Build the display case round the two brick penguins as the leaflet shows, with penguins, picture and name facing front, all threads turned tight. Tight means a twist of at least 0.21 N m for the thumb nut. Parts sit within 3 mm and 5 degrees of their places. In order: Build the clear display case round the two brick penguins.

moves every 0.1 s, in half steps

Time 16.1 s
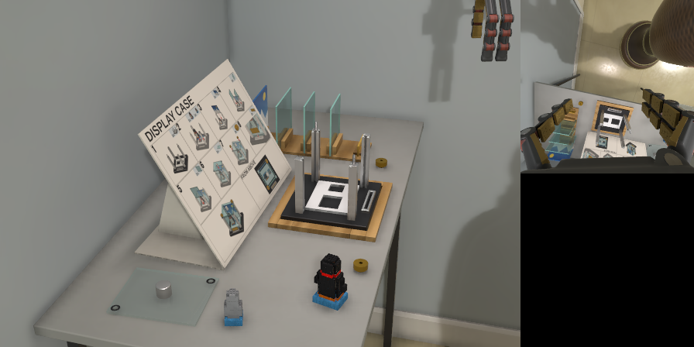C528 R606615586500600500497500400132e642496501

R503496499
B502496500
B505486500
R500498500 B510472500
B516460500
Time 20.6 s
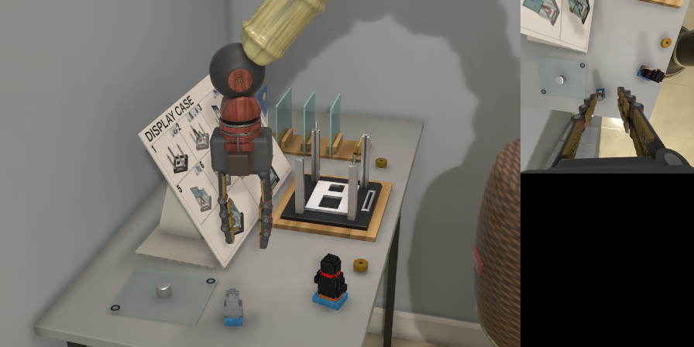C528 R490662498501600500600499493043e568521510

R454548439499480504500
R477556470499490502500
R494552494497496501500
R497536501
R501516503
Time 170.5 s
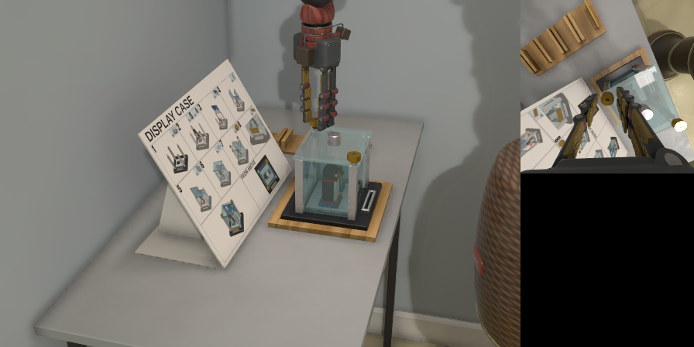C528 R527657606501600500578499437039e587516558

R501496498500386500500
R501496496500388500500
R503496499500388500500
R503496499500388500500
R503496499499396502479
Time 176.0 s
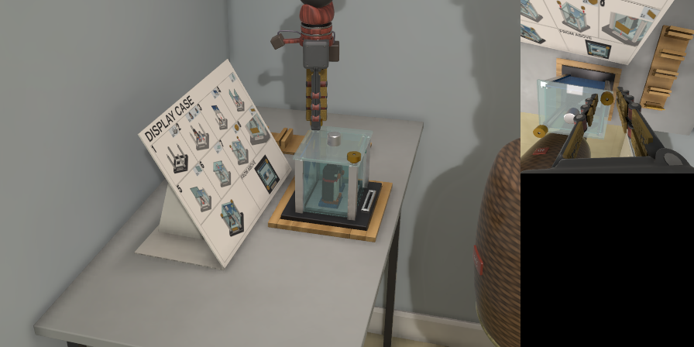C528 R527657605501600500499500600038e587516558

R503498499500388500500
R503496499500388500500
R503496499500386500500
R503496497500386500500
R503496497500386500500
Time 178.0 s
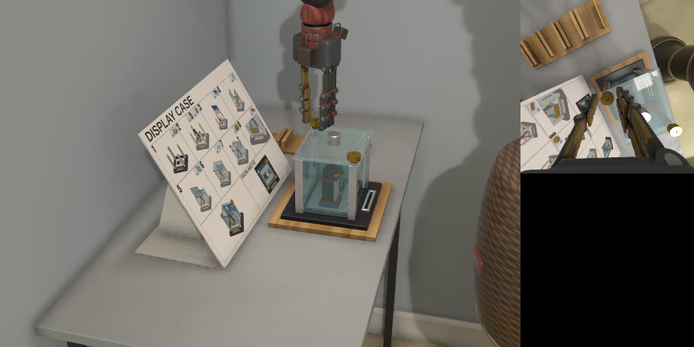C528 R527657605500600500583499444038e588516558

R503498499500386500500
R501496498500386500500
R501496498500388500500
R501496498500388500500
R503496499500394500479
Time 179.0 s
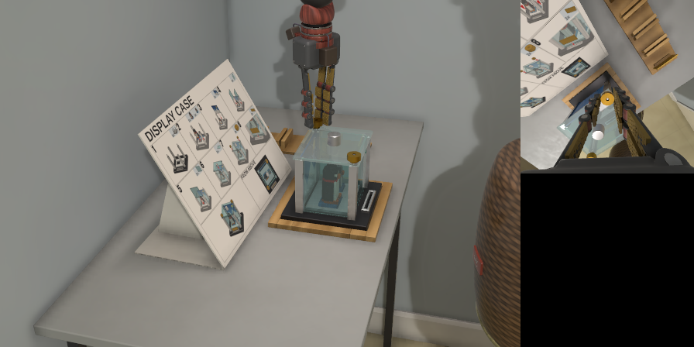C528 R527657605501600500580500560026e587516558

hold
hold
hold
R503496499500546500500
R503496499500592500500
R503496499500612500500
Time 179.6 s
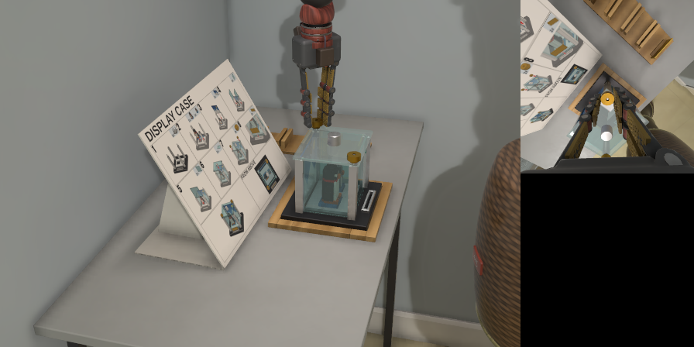C528 R527657605501600500595500532025e587516558

R503496499500612500500
R503496499500614500500
R503496499500614500500
R503496499500612500500
R503496499500612500500
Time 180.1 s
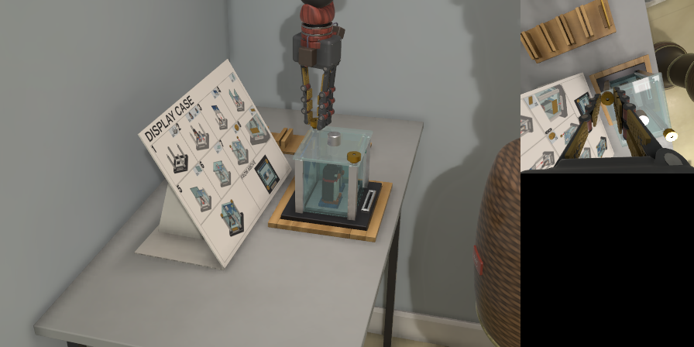C528 R527657606500600500576500436025e588516558

R503496499500614500500
R501496496500614500500
R501496498500614500500
R501496498500612500500
R501496498500612500500
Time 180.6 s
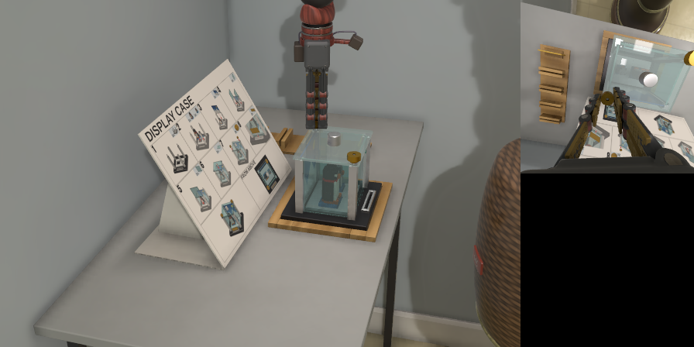C528 R527657606501600500484500401025e587516558

R501496498500614500500
R501496498500614500500
R501496498502614501500
R501496498502614501500
R501496498502612501500
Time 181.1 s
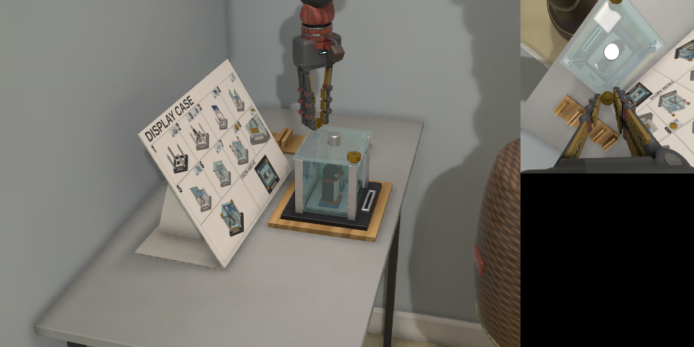C528 R527657605501600500407501463025e587516558

R501496498499612502500
R501496498499614502500
R501496498500614500500
R501496498502614501500
R500496500502612501500
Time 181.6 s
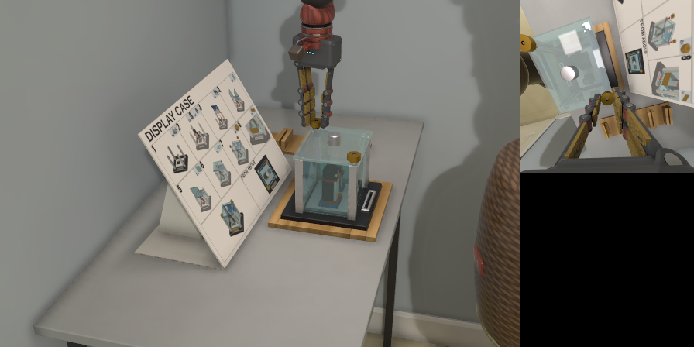C528 R527657605501600500420501560025e587516558

R500496500500612500500
R500496500500614500500
R500496500502614501500
R502496501502612501500
R502496501502604501513
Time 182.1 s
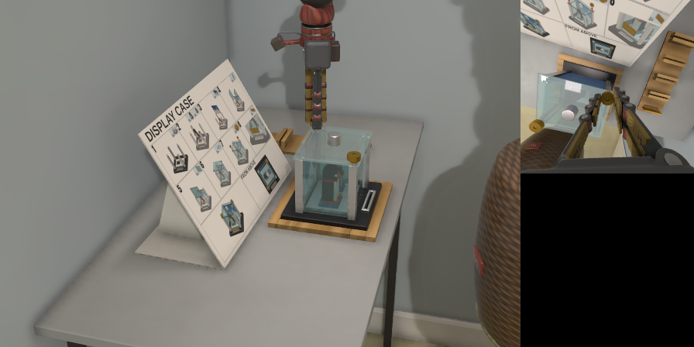C528 R527657605501600499510501600025e587516559

R502496501502568501500
R502496501502528501500
hold
hold
hold
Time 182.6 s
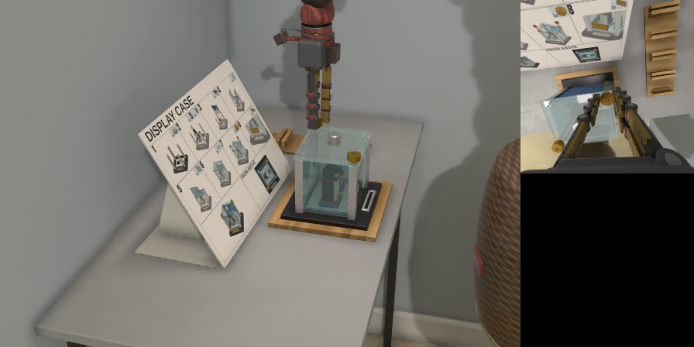C528 R527657606500600500540500592033e587516559

hold
hold
hold
hold
R503498497500454500500
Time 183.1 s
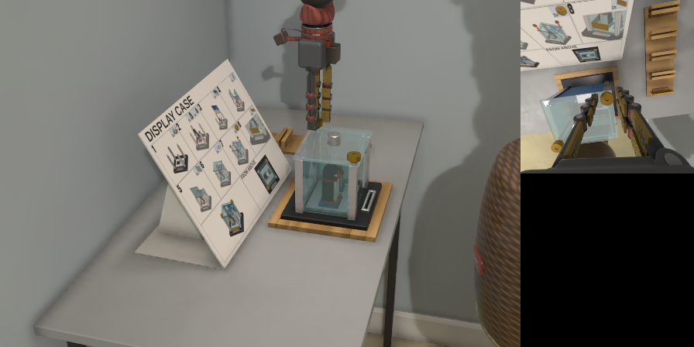C528 R527657606500600500539500592038e587516558

R503498497500408500500
R501496496500388500500
R501496498500388500500
R503496499500388500500
R503496499500386500500
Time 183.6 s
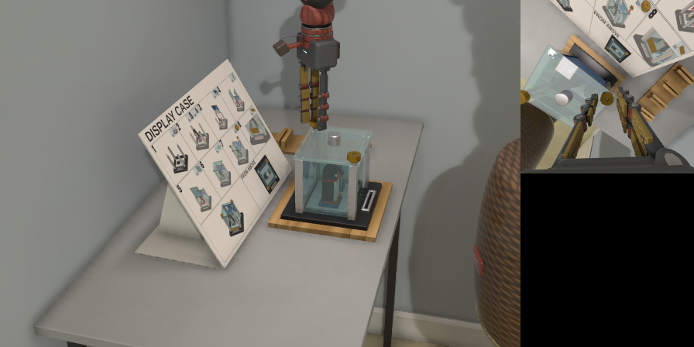C528 R527657605500600500450500586038e587516558

R503496499500386500500
R501496498500386500500
R503496499500388500500
R503496499500388500500
R503496497500388500500
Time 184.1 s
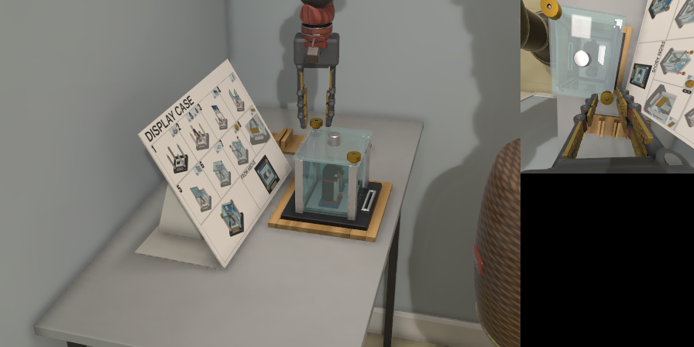C528 R527657606500600500400500502038e587516558

R501498496500386500500
R501498498500386500500
R503496499500386500500
R503496499500388500500
R503496499500388500500
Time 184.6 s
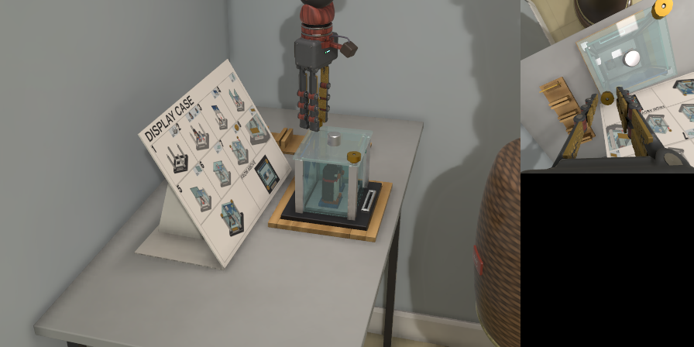C528 R527657606501600500447500415038e587516558

R501496498500388500500
R501496498500386500500
R501496496500386500500
R503496499502386501500
R503496499501388503500
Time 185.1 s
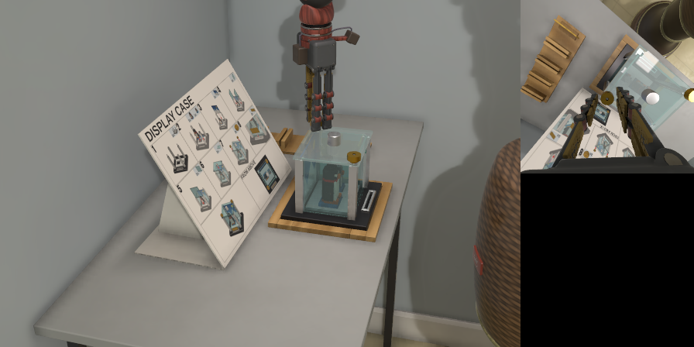C528 R527657606501600500546500411038e587516558

R503498497500388500500
R503498497500388500500
R501496498500386500500
R501496498500386500500
R503496499500388500500
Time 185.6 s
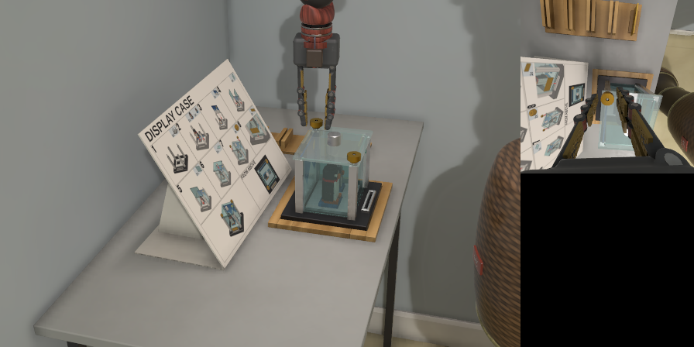C528 R527657606501600500600499493038e587516558

R503496499500388500500
R503496499500394500461
R501496496500432500500
R501496496500474500500
hold
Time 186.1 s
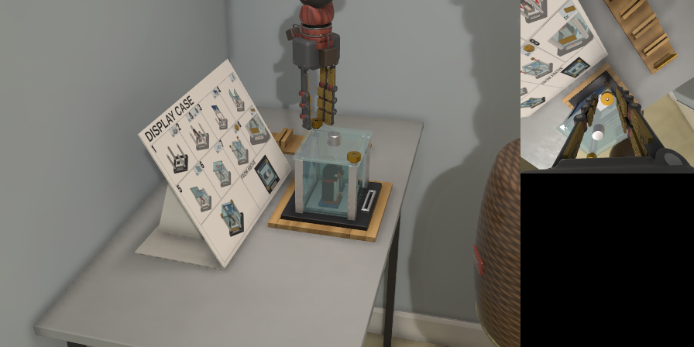C528 R527657605501600500580499560036e587516558

hold
hold
hold
hold
hold
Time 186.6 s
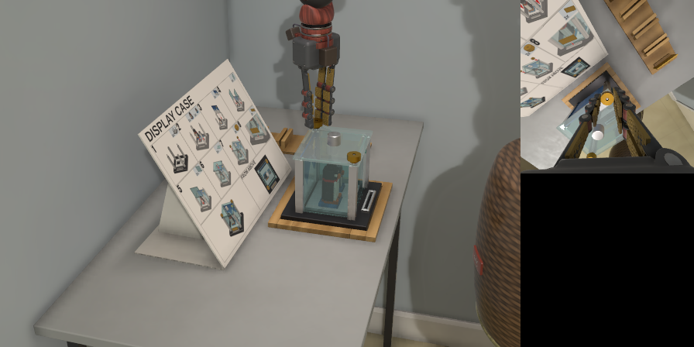C528 R527657605501600500580499560025e587516558

R503498499499544502500
R503498499502586501500
R503498499502606501500
R503498499500608500500
R503498499500608500500
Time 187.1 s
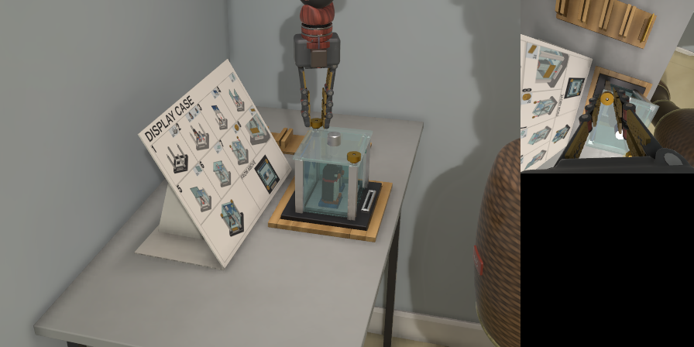C528 R527657605501600500600499495025e587516558

R503498499500608500500
R503498499500608500500
R503496499500606500500
R503498499500606500500
R503498499500608500500
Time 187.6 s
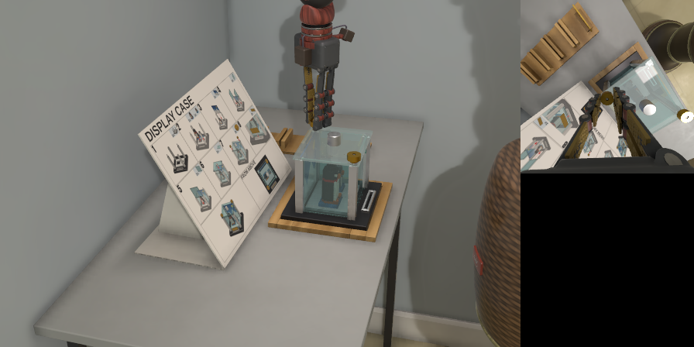C528 R527657605501600500552499415025e587516558

R503498499500608500500
R503498499500608500500
R503498499500608500500
R503498499500608500500
R503498499500608500500
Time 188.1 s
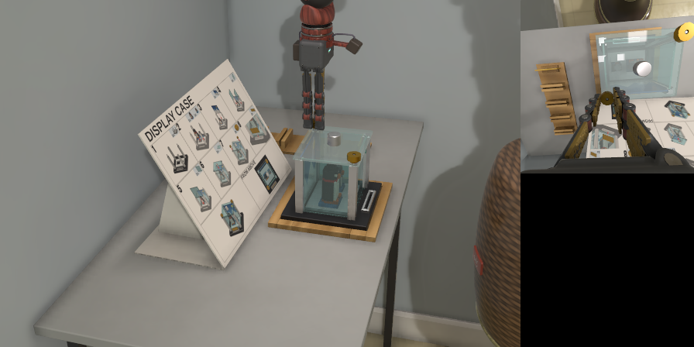C528 R527657605500600500458500409025e587516559

R503498499500608500500
R503498499500606500500
R503498499500604500500
R503498499500594500500
R503498499500578500500
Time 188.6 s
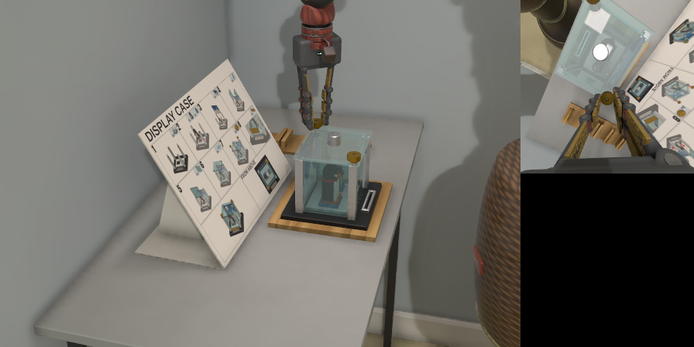C528 R527657605500600500402500480025e587516559

R503496499500562500500
R503496499500552500500
R503496499500544500500
R503496499500536500500
R503496499500520500500
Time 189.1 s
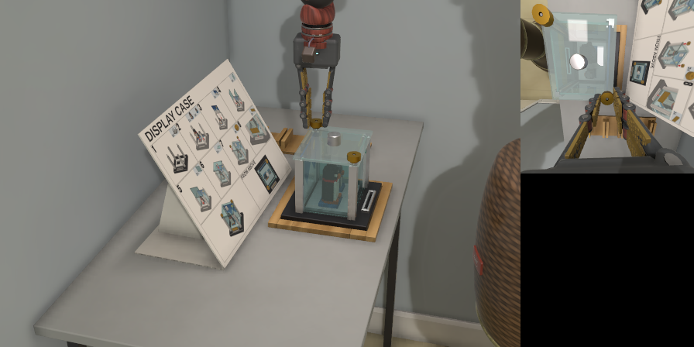C528 R527657606500600499403500524025e588516559

hold
R501496498502504501500
hold
hold
R501496498500502500500
hold
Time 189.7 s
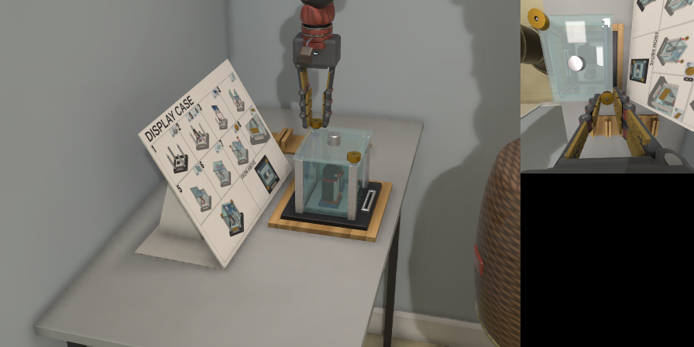C528 R527657606500600500404500527025e587516559

R503496499500508500500
R503496499500518500500
R501496498500522500500
hold
hold
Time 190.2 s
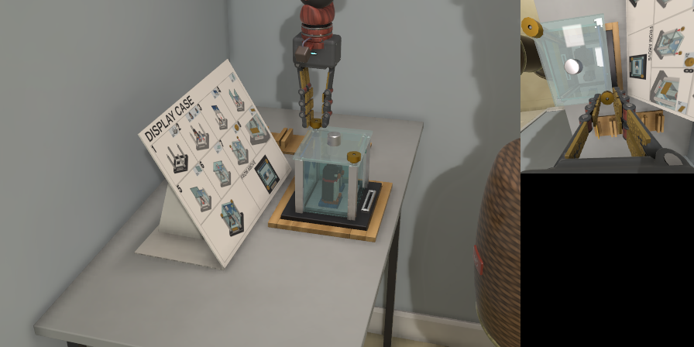C528 R527657606501600500407501537025e587516559

hold
R501496496500512500500
R501496498500522500500
R501496498500518500500
hold
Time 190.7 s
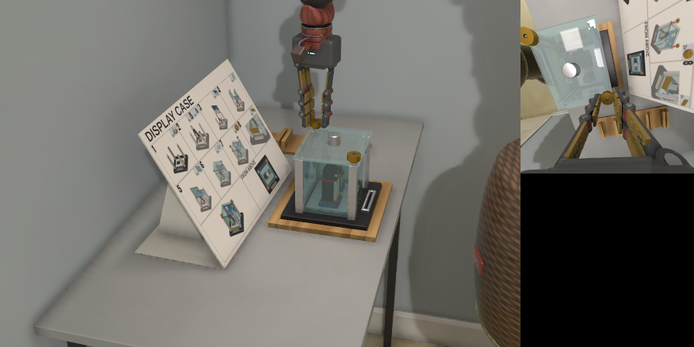C528 R527657606501600499411501546025e587516559

hold
R501496498501512503500
R501496498501522503500
R501496498500518500500
hold
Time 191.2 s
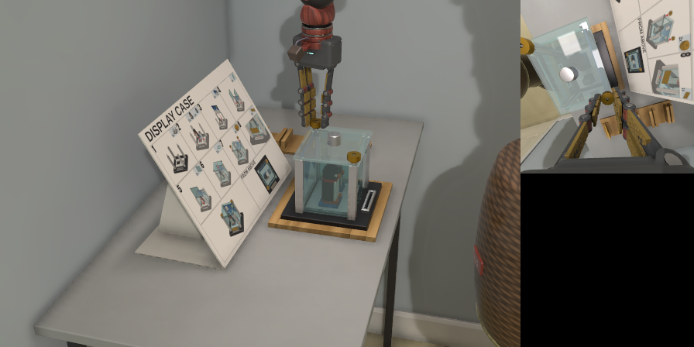C528 R527657605501600500416501555025e587516559

hold
R501496498502512501500
R501496498502522501500
hold
R500496500499506502500
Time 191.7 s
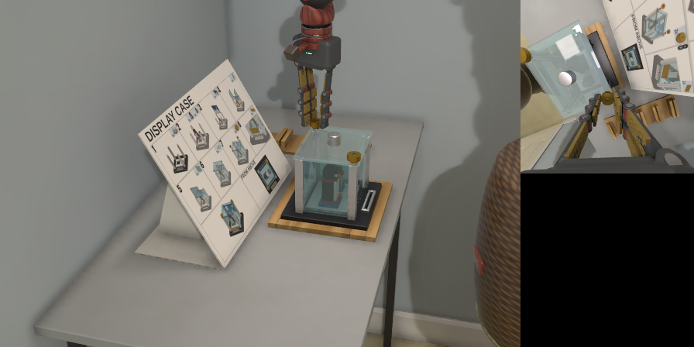C528 R527657605501600500422501562025e587516558

hold
hold
R500496500500512500500
R500496500502522501500
R500496500502518501500
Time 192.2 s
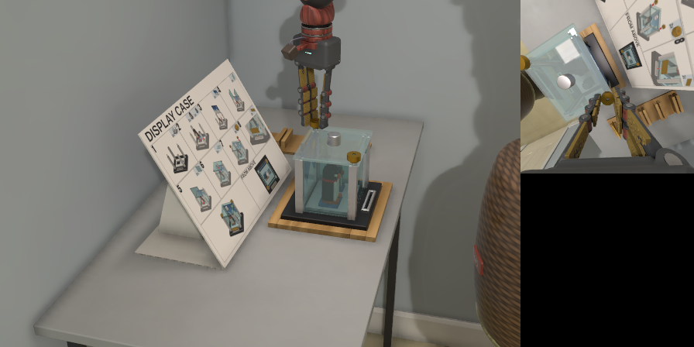C528 R527657605501600500428501569025e587516559

hold
hold
R502496501500512500500
R502496501500522500500
R502496501502518501500
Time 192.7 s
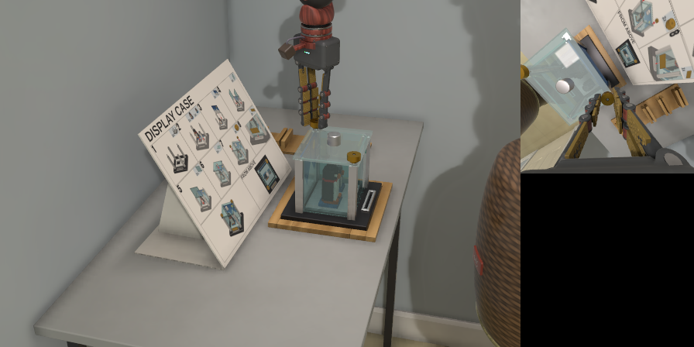C528 R527657605501600499436501576025e587516559

hold
hold
R502496501500512500500
R502496501500520500500
R502496501502516501500
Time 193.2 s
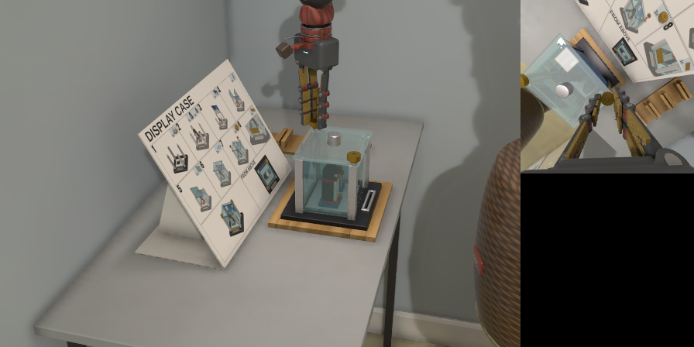C528 R527657605501600499443501582025e587516559

hold
hold
R504496501500512500500
R504496501500522500500
R504496501502518501500
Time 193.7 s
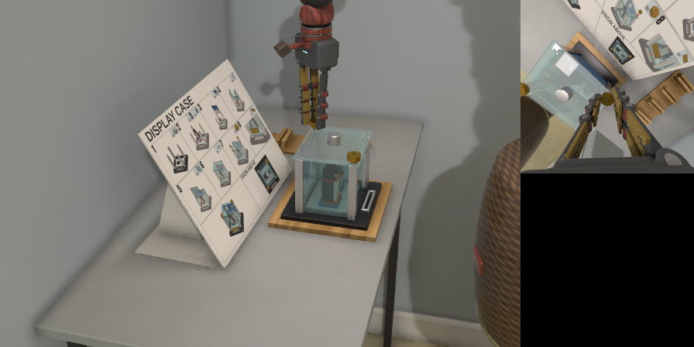C528 R527657605500600499452501588025e587516559

hold
hold
R504496499500512500500
R504496499500522500500
R504496499501518498500
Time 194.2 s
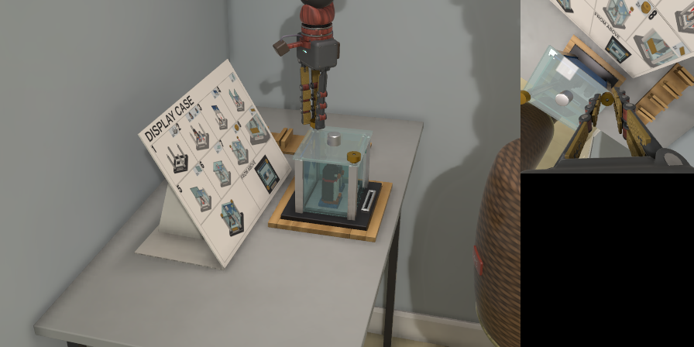C528 R527657605500600499460501592025e588516559

hold
hold
R504496499502502501516
hold
hold
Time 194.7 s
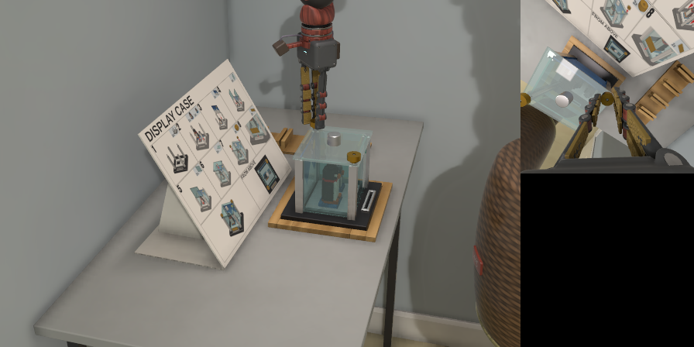C528 R527657605500600500462500592025e588516558

hold
hold
hold
hold
hold
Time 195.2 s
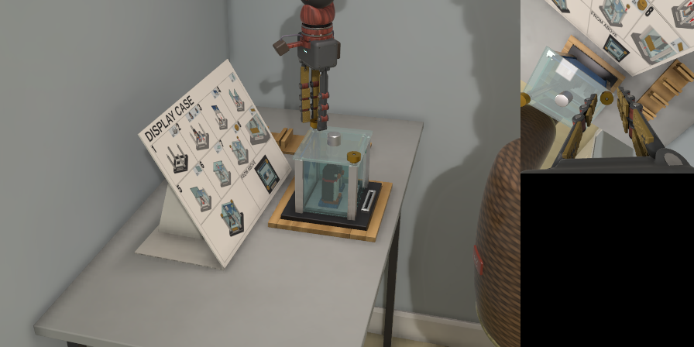C528 R527657606500600500462500593041e588516558

hold
hold
R503476499
R504454499500498500540
R508442507501484498540
R518450515501470498540
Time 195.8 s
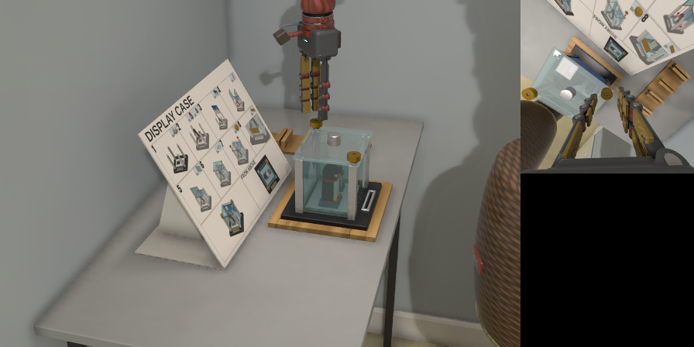C528 R528650606501600500458500591041e590513556

R523476525501456496540
R527502531503448497540
R527516533504444495540
R527516531504444495540
R529516532505442498535
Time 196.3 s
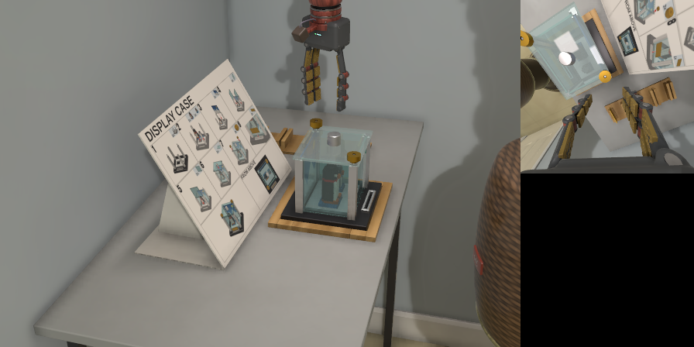C528 R534650614503600503422501563068e592513559

R529516532505444498500
R529514532505444498500
R527514533507444498500
R527516531506444500500
R527514531506444500500
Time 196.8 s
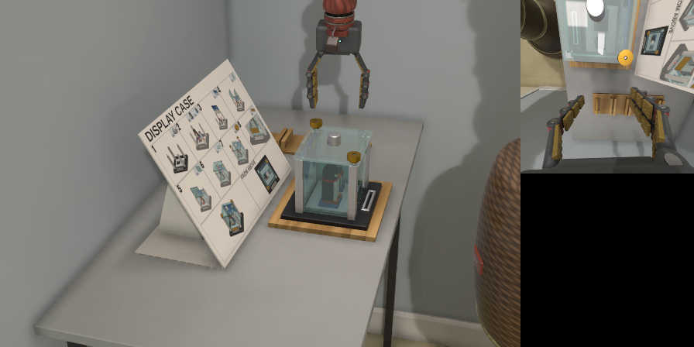C528 R541655623501600508401500516094e594514563

R529514532506444500500
R528514533506444500500
R529516532506444500500
R527516531506442500500
R527514531506442502500
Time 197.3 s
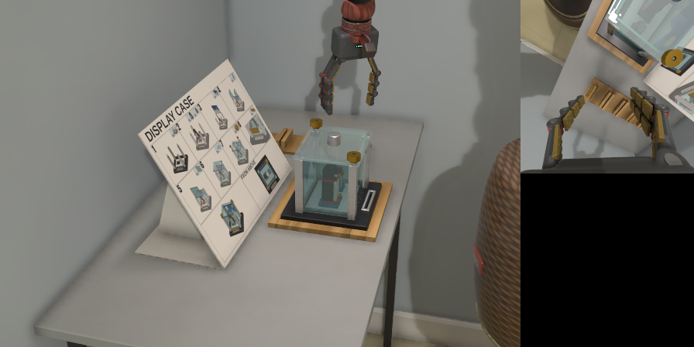C528 R548660632495599512407500464094e598516567

R527514533506444502500
R528514533506444502500
R527516531503444503500
R527514531503444503500
R527516531505444504500
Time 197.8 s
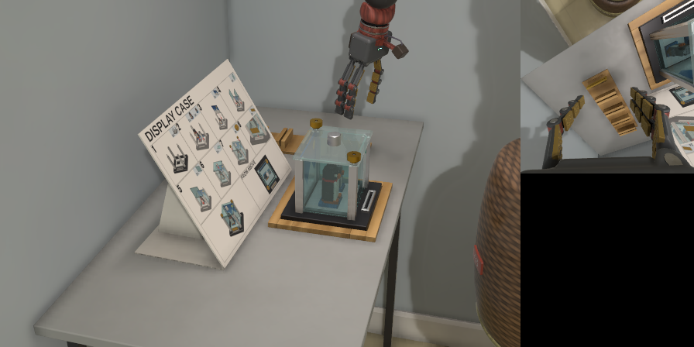C528 R554665641486599510436499423094e602519575

R527516531505444504500
R526522528503448503500
R519540517501464503500
R510554508502480501500
R504550501502492501500
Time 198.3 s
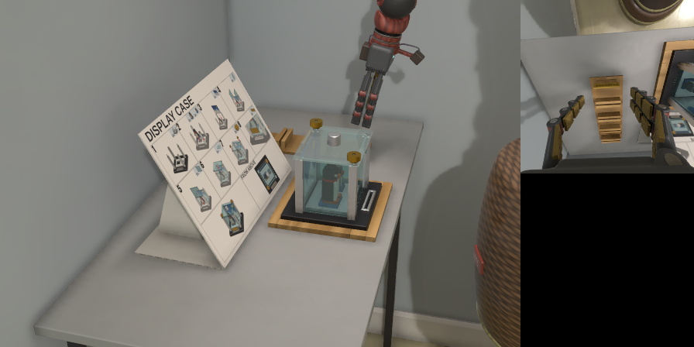C528 R559674647481598505469499405094e604526583

R503536499
R503516497
hold
hold
hold
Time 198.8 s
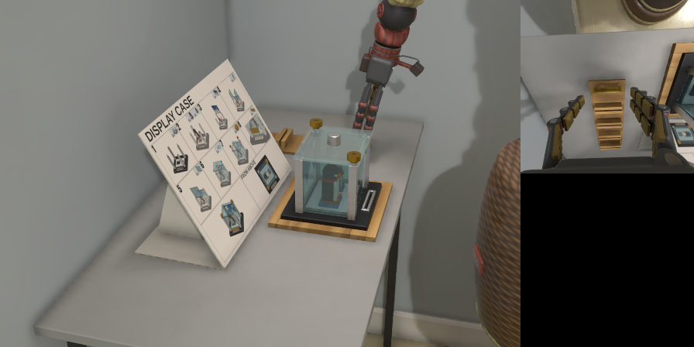C528 R559680647480598506470500405094e603529585

R500516500
R498532499500498500500
R501542498
R500538500502500501472
R503532499
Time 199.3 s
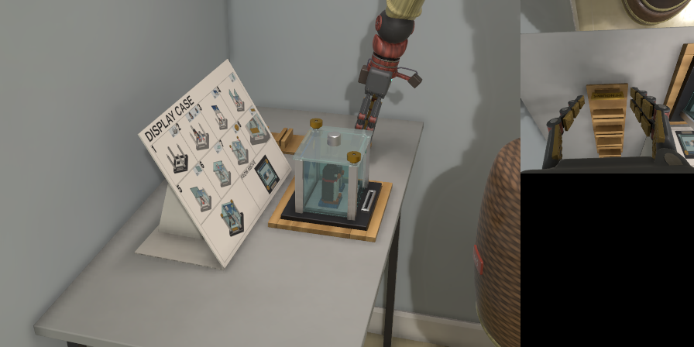C528 R559688647480598506471500404094e601535589

R503522497
R503510497500500500500
hold
hold
hold
